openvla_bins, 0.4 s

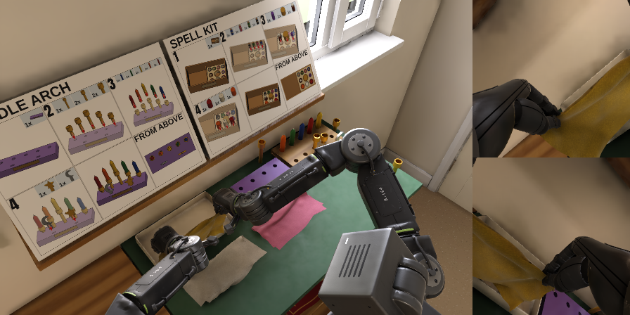R -50 158 1149, -17 53 83, -64 -70 32, 0, tips 11 35 105, 18 41 105, 4 44 105, -11 38 102, -23 40 92. L -184 242 1068, -17 53 83, 63 70 -32, 0, tips 12 -35 105, 18 -44 106, 3 -41 106, -11 -39 102, -23 -40 92. Base. Camera 1091, 0 -70 -72

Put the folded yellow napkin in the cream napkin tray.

137 137 135 128 129 129 0 128 128 128 128 128 128 128 128 128 128 128 128 128 128 128 137 136 135 128 128 128 0 128 128 128 128 128 128 128 128 128 128 128 128 128 128 128 128 128 128
